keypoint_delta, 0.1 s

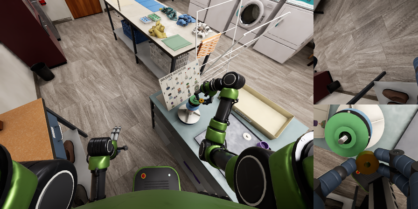R 281 618 430, -1 100 7, 88 4 -48, 22, tips 0 -20 145, 12 19 146, -12 21 146. L -233 722 208, -1 77 64, 1 64 -77, 126, tips 0 75 145, 12 -74 147, -12 -74 147. Base. Camera 915, 0 84 54, 100 0 0

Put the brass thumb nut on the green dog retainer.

R482495549515502477490498494t500508497i500494498m500492497 L500500500 B500500500
